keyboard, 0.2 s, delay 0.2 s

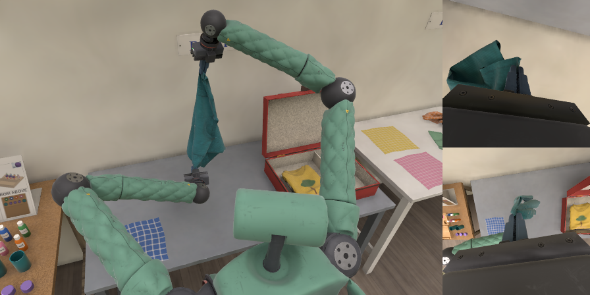R -65 502 1124, -21 94 29, 90 7 43, 2. L -118 998 1093, -19 20 96, -98 0 -20, 2. Base. Camera 1192, 1 62 78, 100 -1 0

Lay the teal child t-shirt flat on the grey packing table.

R> d3 w1 x2 L> d2 w1 x2 B -7 -45 5.5
